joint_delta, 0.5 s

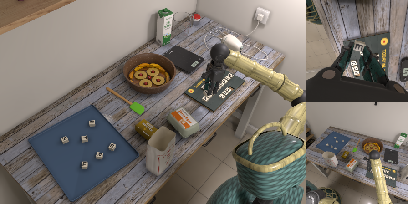R joints 106 100 98 120 -79 -112 -30, 437 -610 122, 0 1 -100, 79 -62 -1, 27. Torso joints 488. Base. Camera 147 506 1217, 33 -59 -74, -85 -52 4

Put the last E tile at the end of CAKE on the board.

R464564535411450485193473 T498 B500500500
